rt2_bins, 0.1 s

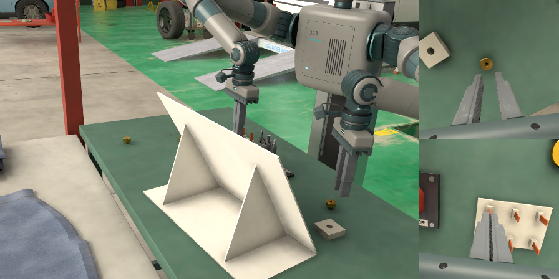R 542 -46 52, 0 0 -100, -34 -94 0, 2. L 635 366 57, 0 0 -100, -66 -75 0, 22. Camera 1553 751 564, -68 -62 -39, -69 73 5

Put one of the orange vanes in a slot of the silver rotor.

0 129 131 138 128 128 125 255 128 128 128 128 128 128 211
